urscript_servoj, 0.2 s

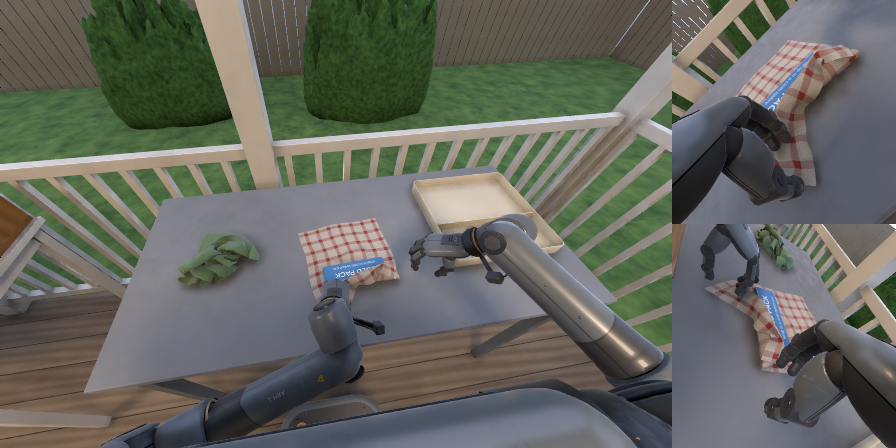R joints -17 52 0 125 72 -66 -36, 419 -299 900, 0 1 -100, 58 82 1, 40, tips 17 19 124, 26 75 125, 6 75 125, -15 76 121. L joints 8 18 -70 111 -20 -80 67, 372 -60 835, -1 -2 -100, -99 15 1, 44, tips 17 -16 123, 26 -76 125, 6 -77 125, -15 -77 121. Torso joints 726. Base. Head -8 50. Camera 126 -11 1477, 64 -9 -77, -14 -99 0
servoj([-0.2882, 0.9129, 0.0080, 2.1827, 1.2630, -1.1458, -0.6276]) # right
rq_move(149) # right
set_thumb([0.017, 0.019, 0.124]) # right
set_index([0.026, 0.075, 0.125]) # right
set_middle([0.006, 0.075, 0.125]) # right
set_ring([-0.015, 0.076, 0.121]) # right
servoj([0.1394, 0.3164, -1.2164, 1.9323, -0.3412, -1.3902, 1.1705]) # left
rq_move(138) # left
set_thumb([0.017, -0.016, 0.123]) # left
set_index([0.026, -0.076, 0.125]) # left
set_middle([0.006, -0.077, 0.125]) # left
set_ring([-0.015, -0.077, 0.121]) # left
set_torso([0.726])
set_base([0.000, 0.000, 0.0000])
set_head([-0.1410, 0.8726])

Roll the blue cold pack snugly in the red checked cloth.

rq_move(148) # right
set_index([0.026, 0.076, 0.124]) # right
set_middle([0.006, 0.076, 0.125]) # right
set_ring([-0.016, 0.076, 0.121]) # right
servoj([0.1353, 0.3104, -1.2230, 1.8791, -0.3528, -1.3448, 1.1912]) # left
rq_move(137) # left
set_thumb([0.016, -0.016, 0.123]) # left
set_index([0.026, -0.077, 0.125]) # left
set_ring([-0.016, -0.078, 0.121]) # left
set_base([0.000, 0.000, 0.0003])
